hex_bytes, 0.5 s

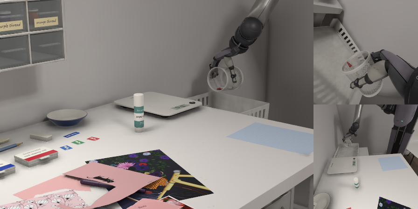R 217 378 1712, 3 99 10, -74 -4 67, 75, tips 13 -7 104, 18 81 106, 3 81 106, -10 80 102. Camera 418, 0 26 96, 100 1 0

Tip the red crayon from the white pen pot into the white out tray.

78E85D93C81838978F3FE800800800800800800800800800800800800
